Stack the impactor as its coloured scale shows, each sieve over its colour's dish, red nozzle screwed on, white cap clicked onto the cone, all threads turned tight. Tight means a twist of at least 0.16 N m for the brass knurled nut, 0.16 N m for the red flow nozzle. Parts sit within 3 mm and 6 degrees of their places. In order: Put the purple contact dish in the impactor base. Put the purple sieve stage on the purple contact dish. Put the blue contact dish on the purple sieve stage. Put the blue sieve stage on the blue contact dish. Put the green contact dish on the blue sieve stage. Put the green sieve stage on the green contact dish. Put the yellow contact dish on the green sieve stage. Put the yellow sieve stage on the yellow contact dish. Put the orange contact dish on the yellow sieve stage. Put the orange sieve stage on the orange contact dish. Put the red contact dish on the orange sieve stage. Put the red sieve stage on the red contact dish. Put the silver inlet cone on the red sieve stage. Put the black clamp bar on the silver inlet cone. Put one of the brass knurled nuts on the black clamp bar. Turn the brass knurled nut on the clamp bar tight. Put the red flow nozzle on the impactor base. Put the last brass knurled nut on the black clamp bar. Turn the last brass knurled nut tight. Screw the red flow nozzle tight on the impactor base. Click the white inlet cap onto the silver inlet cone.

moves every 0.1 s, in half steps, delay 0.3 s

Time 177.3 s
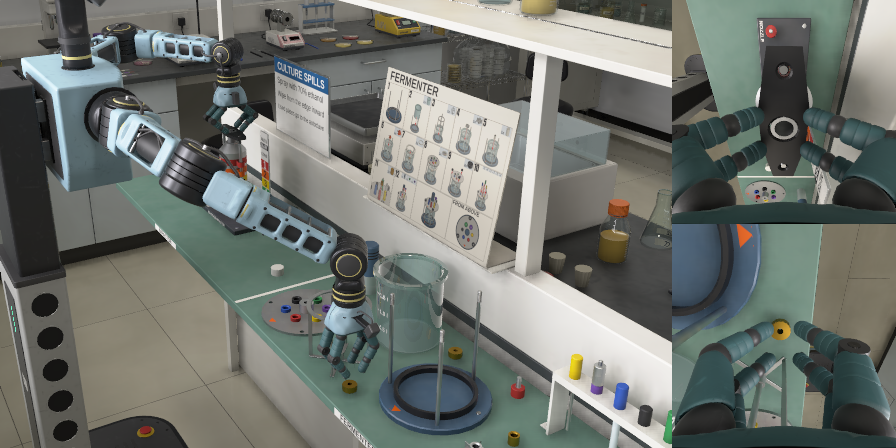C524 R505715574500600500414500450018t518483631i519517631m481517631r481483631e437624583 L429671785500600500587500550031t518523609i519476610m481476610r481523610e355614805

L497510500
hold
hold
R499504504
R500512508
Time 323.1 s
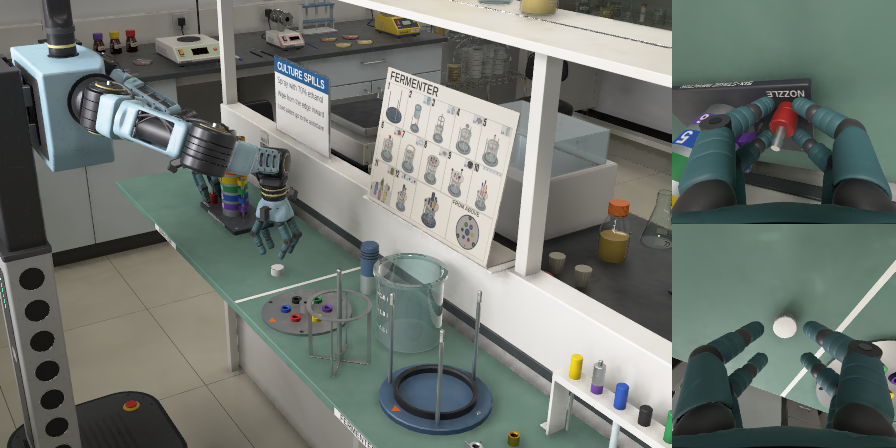C524 R463715697500600500587500451037t519474631i519526631m481526631r481474631e436630632 L411722802532594486460527588015t518515631i519484631m481485631r481516631e328639835

hold
Li500501500r500498500
L499498499501502499500t500496500i500505500m500504500r500494500
L499498499503506497500
L497498500503510497500t500496500i500505500r500494500
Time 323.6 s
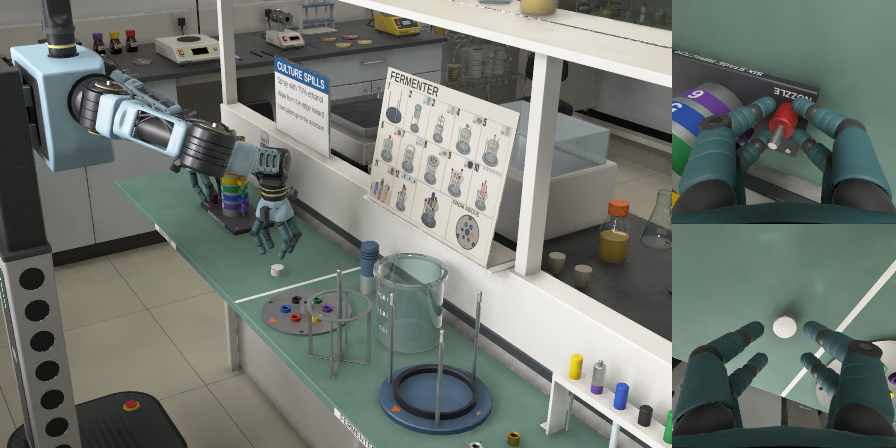C524 R463715697500600500587500451037t519474631i519526631m481526631r481474631e436630632 L411722802531594486441530575015t518515631i519484631m481485631r481515631e328640835

L497500500503512497500t500496500i500505500m500504500r500494500
L497500500511538494500t500496500i500505500m500504500r500494500
L497500500525578489500t500496500i500505500m500499500e510488501
L497500500538614482500t500496500i500504500
L499498499544632479500t500495498i500509496m500509496r500489495
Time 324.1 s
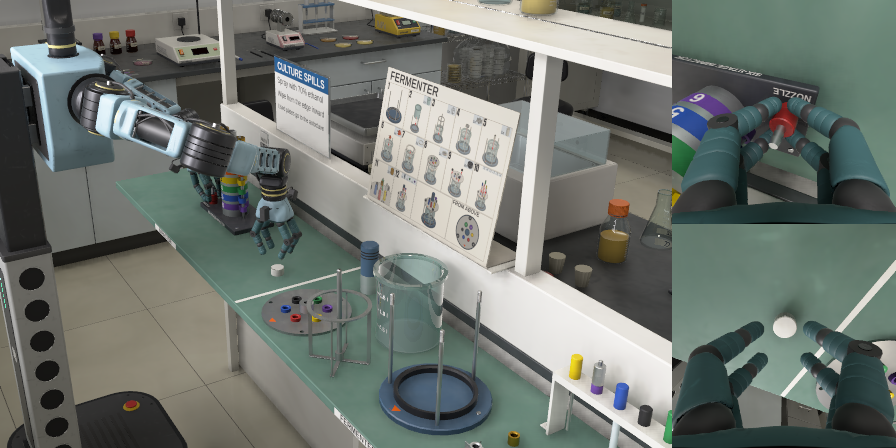C524 R463715697500600500587500451037t519474631i519526631m481526631r481474631e436630632 L411722802532594486446530579003t518510631i519491631m481489631r481508632e327640835

L499498499545638477500t500485491i500525485m500527486r500473483
L499498499545640477500t500476483i500537470m500539472r500462468e514480503
L496498499545642477500t500475482i500539467m500539469r500460464
L497496500547642476500r500460464
L497498503547642476500t499480486
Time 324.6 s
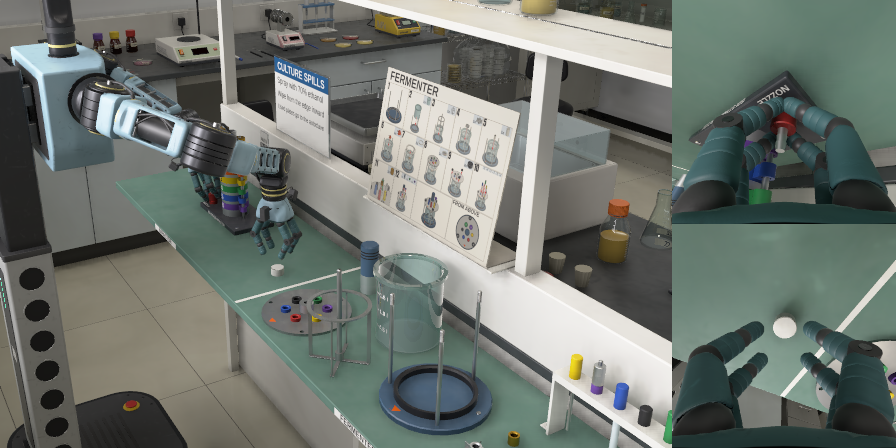C524 R463715697500600500587500451037t519474631i519526631m481526631r481474631e436630632 L411722802532594485525507597000t519505630i519495631m481493630r481504631e329638835

L497498503547642476500t499481487m500535471e513482501
L499498501545642474500i500539466
L499498501547642476500
L499498501547642476500e513478501
L497498500547642476500i500540465
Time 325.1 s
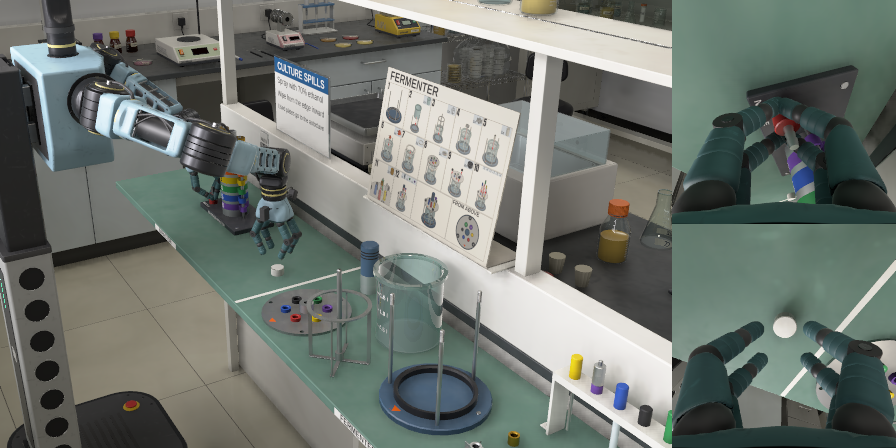C524 R463715697500600500587500451037t519474631i519526631m481526631r481474631e436630632 L411722802531594484593474527000t520500626i519494631m481496629r481504631e331634836

L499498499545642477500
L499498499545642477500
L499498499545642477500e520484497
L497498497547640476500
L497500497538614482500i500538467
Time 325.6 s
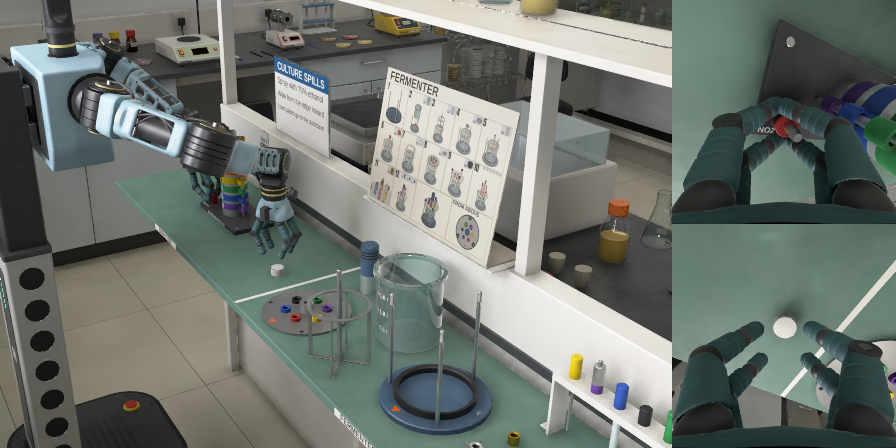C524 R463715698500600500587500451037t519474631i519526631m481526631r481474631e436630632 L411722802530594484562468429000t520500626i519493631m481496629r481504631e334630836

L497500497523570489500t499484490i500536471m500532475r500463469
Lt498483489i500537469m500533473r500461467
Lt498482488i500539466m500535471r500460464
L496502499501502499500i500540465
hold
